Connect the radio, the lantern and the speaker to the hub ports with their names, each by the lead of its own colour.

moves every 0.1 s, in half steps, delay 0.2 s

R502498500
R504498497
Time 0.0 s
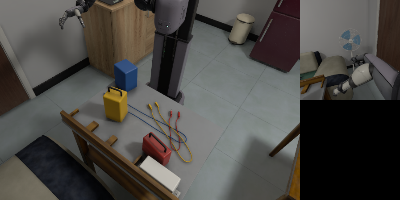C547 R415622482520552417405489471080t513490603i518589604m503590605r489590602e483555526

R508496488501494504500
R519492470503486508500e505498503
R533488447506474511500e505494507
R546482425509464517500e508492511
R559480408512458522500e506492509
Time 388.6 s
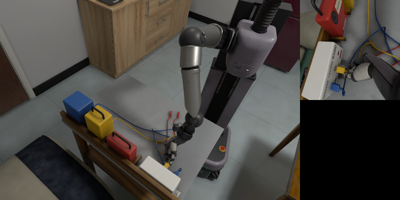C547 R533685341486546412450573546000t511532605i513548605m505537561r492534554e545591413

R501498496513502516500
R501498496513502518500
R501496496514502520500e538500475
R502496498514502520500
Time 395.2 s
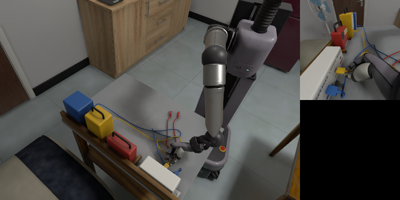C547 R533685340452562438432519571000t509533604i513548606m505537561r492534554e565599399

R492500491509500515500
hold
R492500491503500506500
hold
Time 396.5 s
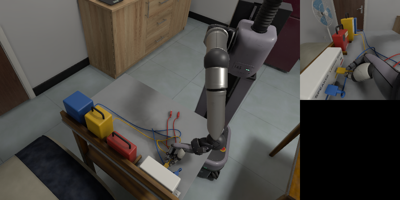C547 R532685340449562440431513572000t509534604i513549606m505537561r492534554e567602398

R490500488503500506500
hold
R490498490501500504500
hold
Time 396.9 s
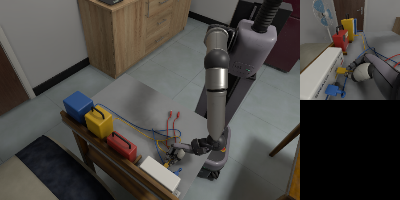C547 R532685340448562441431510572000t508534604i513550606m505537561r492534554e567603397

hold
R492500489
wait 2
R492500487501500504500
R492500487503500506500
R492500487503500508500
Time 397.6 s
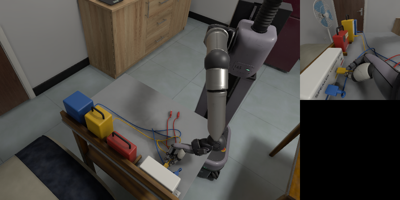C547 R532685340447562442431509572000t508535604i513550606m505537561r492534554e568603397

R490500488
R489500486498498500500
R489498486495498497500
hold
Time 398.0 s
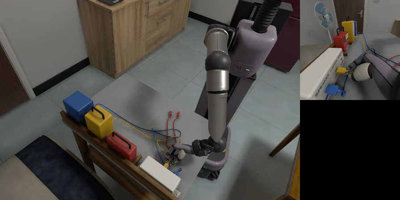C547 R532685340445561443431506572000t508535604i513550606m505537561r492534554e569605397

R489498486496500499500
hold
hold
R489500486498498498500
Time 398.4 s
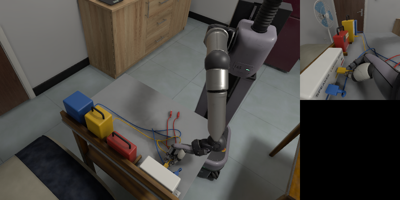C547 R532685340447562442431508572000t508535604i513550606m505537561r492534554e568604397

R489500486495498497500
R492500489495498495500
R492498491495498495500
R492500491495496495500
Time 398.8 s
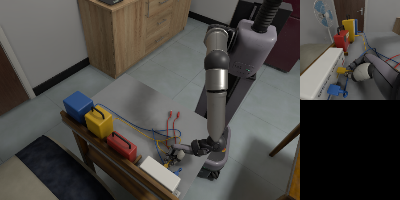C547 R532685339448562441431510572000t509535604i513550606m505537561r492534554e568604397

R494500491495496495500
R494500489495498495500
R494500489495498495500
R494500489498498498500
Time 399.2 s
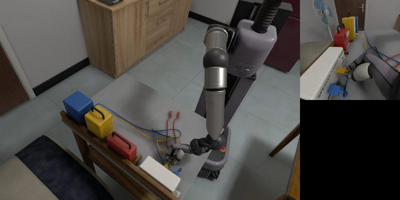C547 R532685339451562439430514570000t509535604i513550606m505537561r492534554e566602398

R494500489500498502500
R494500489503498506500
R494500487503498508500
hold
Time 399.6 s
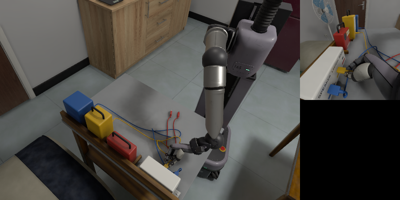C547 R532685339452562438430516570000t509535604i513550606m505537561r492534554e566601398

hold
hold
R494500491
R497500494
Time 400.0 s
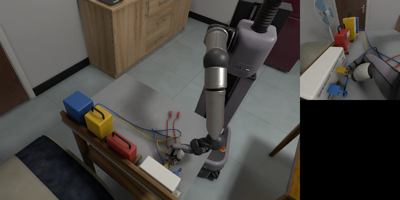C547 R532685339450562439430513570000t509535604i513550606m505537561r492534554e567602398

R499498496
R502498500
R502498502
R504498501
R505498503e510494498
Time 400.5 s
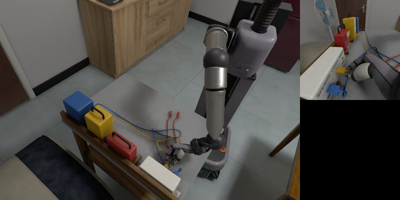C547 R532685339450561439429513570000t510534604i513550606m505537561r492534554e567602398

R507498503e508496499
Re506498499
hold
hold
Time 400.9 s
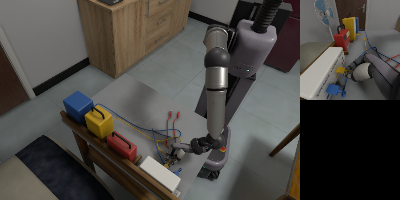C547 R532685339450561438429513570000t511533604i513549606m505537561r492534554e568601398

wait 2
R502498502t501498500i500499500r500500501
Rt501494500i500503500m500500501
Rt501491500i500505499
hold
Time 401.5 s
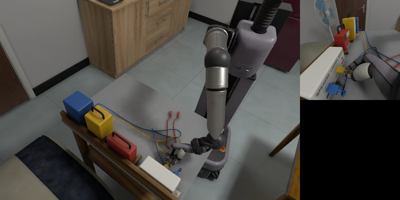C547 R533685340450561438429513570000t512533605i513550606m505537561r492534554e568601398

hold
hold
hold
hold
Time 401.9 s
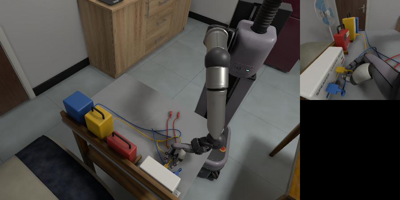C547 R533685340451561438429513570008t513524605i513554605m505537562r492534555e568601398

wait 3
R502496502
R505488505
R508474509
R513452518
R521436527
R526428534
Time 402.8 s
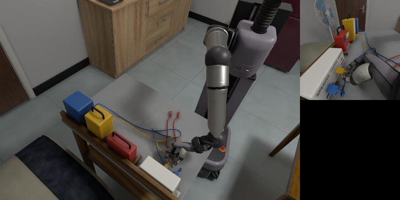C547 R533683340451561438429513570008t513524605i513554605m505537562r492534555e568599398

R527434536
R519454525
hold
R505492503
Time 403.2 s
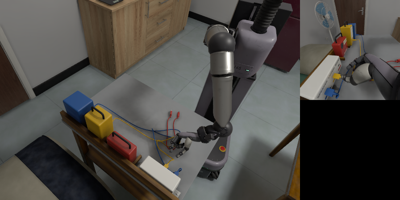C547 R537672346451561438429513569008t513524605i513554605m505537562r492534555e568588402

hold
hold
Rt500499500i499502501m500500501
Rt500491501i500511502m499501510
Rt500480502i501520502m499511529
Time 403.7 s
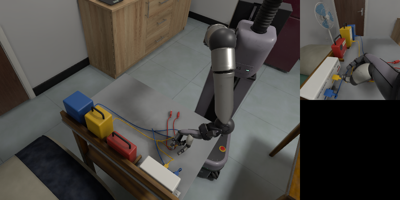C547 R538670346451561438429513570008t513524605i513554605m505537562r492534555e568585403

Rt500471500i504526500m499536539
Rt500474497i506523497m500548530
Ri505514497m501536512
Ri503507498m501522501
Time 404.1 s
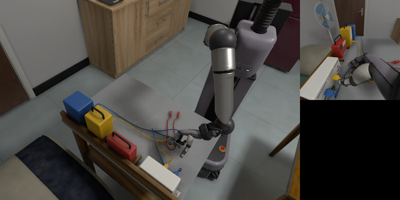C547 R538670346451561438429513570044t513505607i514575607m504548593r492534555e568585403

hold
hold
hold
hold
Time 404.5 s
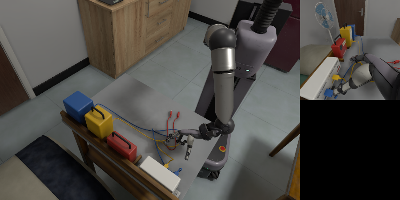C547 R538670346450561438429513570080t513490603i519589604m505588605r492534555e568585403

R483502521497516492500t500510501i501492501m500494500
R463506545493532485500t500517501i501485501m500488500
R445512570490552475500t500515501i500486500m500488500
R438516586489564471500t500513500i500489500m500488500
R441518593486572468500t500513500i500488500m500488500
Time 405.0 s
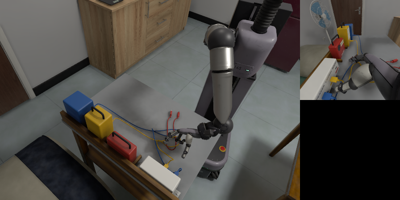C547 R536671349448562441435516574071t513499604i520580605m505583605r492534555e566585404

R450518596486574468500t500513500i500487500m500488500
R462518596486576468500t500511500i500488500m500488500
R472516594486576468500t500510500i500488500m500488500e434496550
R483516590487576470500t500509500i500488500m500488500
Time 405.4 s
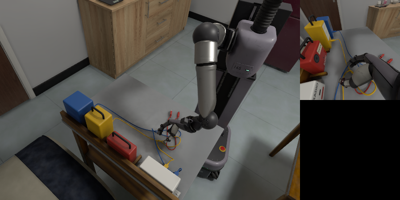C547 R525674365440568458472531591038t513515604i520564605m505568605r492534555e554584410

R493516587489576470500t500509500i500494500m500488500
R502514581489576470500t500503500i500495500m500495500
R509512576491578469500t500504500m500496500
R518510568493578469500t501508497i499494498m500496498
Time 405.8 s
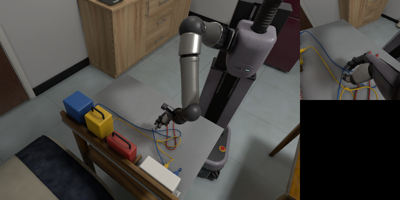C547 R521677381439577480520539590013t512526605i520551606m505553605r492534555e543584419

R525508563495578468500t500502500i500499500m500498500
R532506553495576468500t501507498i499496499m500496499
R537502548496576468500t501514494i499493497m500493497r500500498
R540498542498576468500t500498501i500502501m500501501r500500501
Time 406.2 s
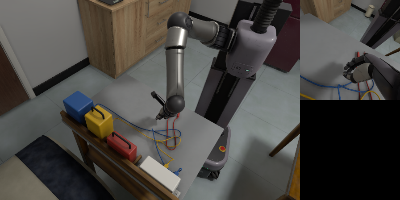C547 R523680393450587501563536568002t513533603i520546605m505548604r492534555e533585429

R543494535500576465500i501504501
R543492527502574463500i500503501e461532570
R544490521504572463500m500501500e460542576
R543492513506568464500e462554576
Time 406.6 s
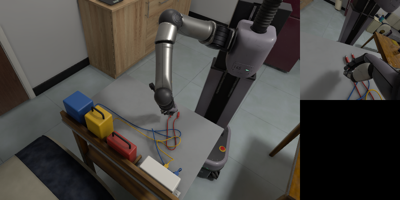C547 R530680401472594517592522532001t513534604i520547605m505547605r492534555e526588440

R538498510506560466500e469554568
R527510505504544475500e479546544
R517520503503528483500e488536522
R508518501501514492500e493524509
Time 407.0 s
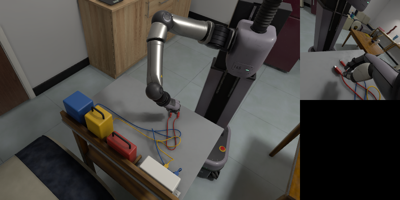C547 R538679405501597525600501493004t513531605i520548605m505548605r492534556e520596452

hold
hold
hold
Rt499493500
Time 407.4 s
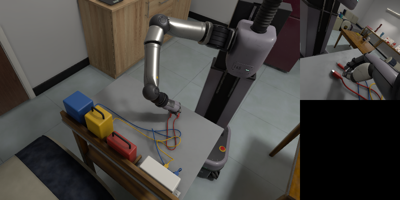C547 R541682405511596526598494481004t513531605i520548605m505548605r492534556e518600456

Rt498486500
hold
hold
hold
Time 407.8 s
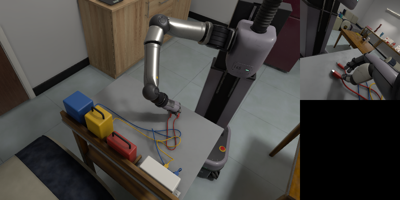C547 R541682405511596526598494481013t512522605i520548605m505548605r492534556e518601456

hold
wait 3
R507508507
R510516512
R511526516
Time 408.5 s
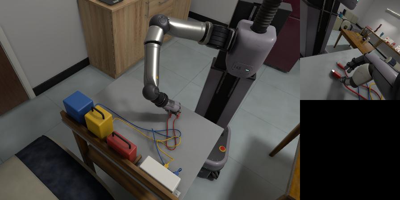C547 R541682405511596525598494481018t511517605i520548605m505548605r492534556e518601456

R509530515
R506534511
R503534508502498500500
R498526502
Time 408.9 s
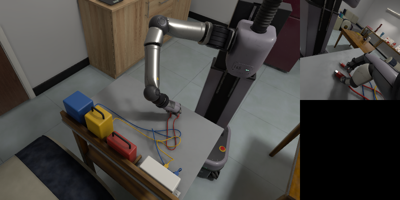C547 R542686407511596525598494481018t511517605i520548605m505548605r492534556e518602456

R496516501
hold
hold
R500500500t500499500
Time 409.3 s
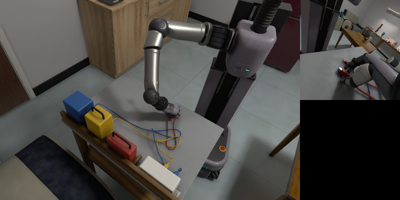C547 R542691408511596526598493481018t511517605i520548605m505548605r492534556e518604454

hold
Rt501499500
Rt501498499
Rt501496499
Rt500497500
Rt501516501
Rt501519500
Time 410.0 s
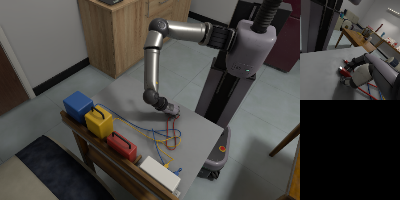C547 R541691408511596526598494481020t512516604i520548605m505548605r492534556e518604454

Rt501521498
Rt503524494
Rt504525491
Rt504527488
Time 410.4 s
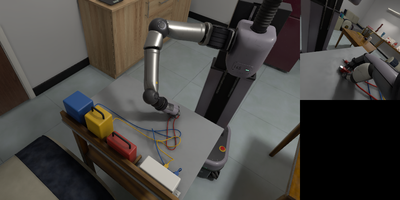C547 R541691408511596526598494481005t513530605i520549606m505548605r492534556e518604454

Rt502523489i499493498m500496499
Rt501519490i499490497m500494498
Rt501518491
hold
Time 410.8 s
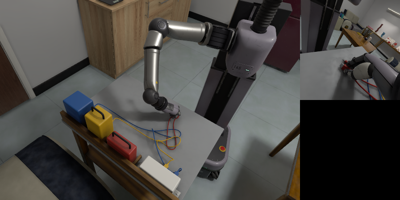C547 R541691408511596526598493481003t515539603i521556607m505553607r492534556e518604454

hold
R502492502
R502480502
R502462502
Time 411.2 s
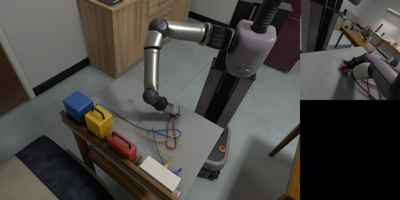C547 R541691408511596526598493481003t515539603i521555607m506553607r492534556e518604454

R502448500
R502440500
R502444500
R502460502
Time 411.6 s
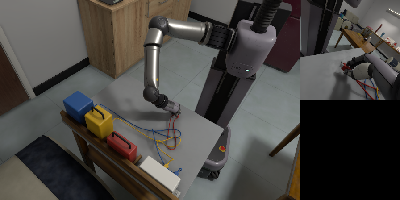C547 R541686408511596526598493481003t514539603i522555607m506554607r492534556e518602457

hold
hold
hold
hold
